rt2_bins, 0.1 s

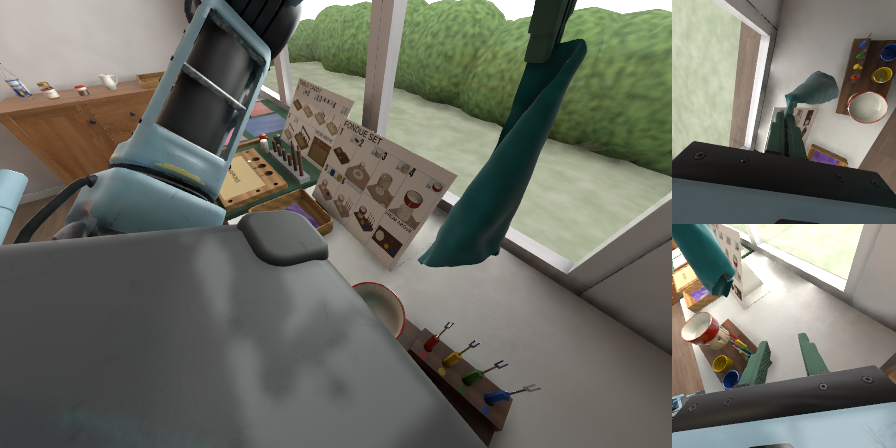R 488 -180 268, 37 72 -59, 87 -48 -4, 40. L 495 180 513, 41 -9 -91, -91 -2 -41, 2. Base. Head 54 46. Camera 149 66 550, 41 57 -72, 81 -58 0

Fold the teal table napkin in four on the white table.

0 130 133 127 137 123 132 161 132 121 128 129 126 128 255 128 128 128 128 128
